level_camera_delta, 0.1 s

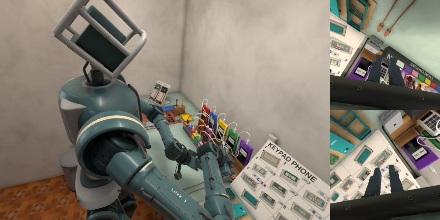R 305 605 538, 66 71 25, -3 -31 95, 18. L 186 669 609, 65 71 27, -58 25 77, 16. Base. Camera 1584, 1 51 86, 100 -3 0

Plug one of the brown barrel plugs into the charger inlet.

R515516465474472491500 L505521482522524510500
